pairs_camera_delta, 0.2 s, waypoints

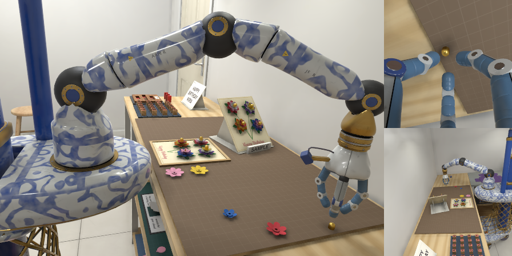R 326 180 599, -8 95 32, 55 -22 81, 25, tips 0 -20 147, 18 10 146, -18 11 146. Base. Camera 402, 7 -95 -32

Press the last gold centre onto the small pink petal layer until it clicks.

position x=+1 y=+14 z=+2 rotation rx=+0.0 ry=+0.4 rz=+0.1 grip=+1 thumb thumb_x=+0 thumb_y=+0 thumb_z=+0 index index_x=+0 index_y=+0 index_z=+0 middle middle_x=+0 middle_y=+0 middle_z=+0 | base forward=+0 left=+0 turn_left=+0.0
